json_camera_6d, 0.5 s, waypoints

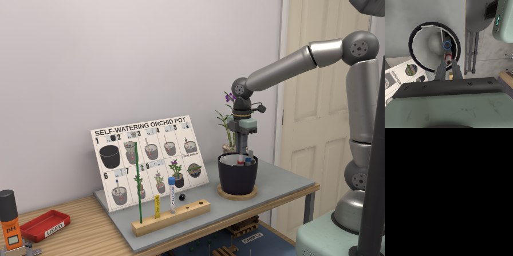R 176 80 1105, 1 97 25, 53 21 -83, 15. Base. Camera 562, -2 -97 -25
{"arm": {"position": [0.176, 0.080, 1.105], "rotation": [0.851, -0.144, 0.505, 0.525, 0.208, -0.825], "gripper": 0.015}, "base": [0.000, 0.000, 0.000]}

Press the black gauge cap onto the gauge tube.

{"arm": {"position": [0.150, 0.042, 1.095], "rotation": [0.792, -0.125, 0.597, 0.610, 0.183, -0.771], "gripper": 0.031}, "base": [0.000, 0.000, 0.000]}
